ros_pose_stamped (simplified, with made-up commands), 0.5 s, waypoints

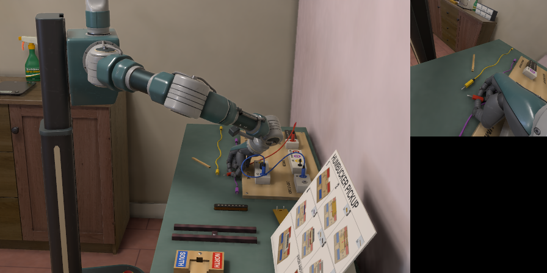R 436 -244 -4, -29 -3 -96, -11 99 1, 0, tips 18 36 107, 19 55 108, 7 43 65, -10 41 58, -22 41 52. Base. Camera 0 -1805 713, 21 92 -34, 98 -21 2
pose: {position: {x: 0.4355, y: -0.2444, z: -0.0038}, orientation: {x: 0.055, y: -0.987, z: 0.005, w: 0.149}}
gripper: {position: 0.0000}
thumb: {thumb_x: 0.0179, thumb_y: 0.0358, thumb_z: 0.1065}
index: {index_x: 0.0188, index_y: 0.0545, index_z: 0.1075}
middle: {middle_x: 0.0066, middle_y: 0.0434, middle_z: 0.0645}
ring: {ring_x: -0.0096, ring_y: 0.0409, ring_z: 0.0575}
little: {little_x: -0.0216, little_y: 0.0407, little_z: 0.0520}
base: {forward: 0.0000, left: 0.0000, turn_left: 0.000}

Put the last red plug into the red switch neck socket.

pose: {position: {x: 0.4510, y: -0.2339, z: 0.0271}, orientation: {x: 0.021, y: -0.995, z: 0.022, w: 0.098}}
gripper: {position: 0.0003}
thumb: {thumb_x: 0.0207, thumb_y: 0.0593, thumb_z: 0.0899}
index: {index_x: 0.0238, index_y: 0.0326, index_z: 0.0913}
middle: {middle_x: 0.0066, middle_y: 0.0443, middle_z: 0.0638}
ring: {ring_x: -0.0102, ring_y: 0.0425, ring_z: 0.0560}
little: {little_x: -0.0213, little_y: 0.0411, little_z: 0.0513}
